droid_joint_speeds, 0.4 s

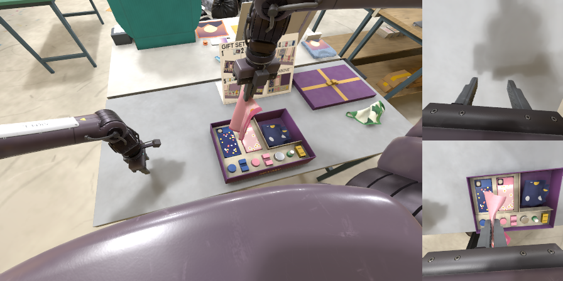R joints 134 44 -125 111 -77 27 -30, 456 -223 321, -1 1 -100, 0 -100 -1, 4. L joints 90 40 -123 102 -57 -7 60, 428 192 47, 0 0 -100, -100 0 0, 55. Torso joints 819. Base. Head -14 60. Camera 121 -16 693, 48 -12 -87, -24 -97 0

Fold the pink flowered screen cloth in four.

[0.19, 0.32, -0.28, -0.09, -0.12, -0.06, -0.48, 1.00, 0.00, 0.00, 0.00, 0.00, 0.00, 0.00, 0.00, 0.50, -0.002, 0.000, 0.000, 0.000, 0.00, 0.00]
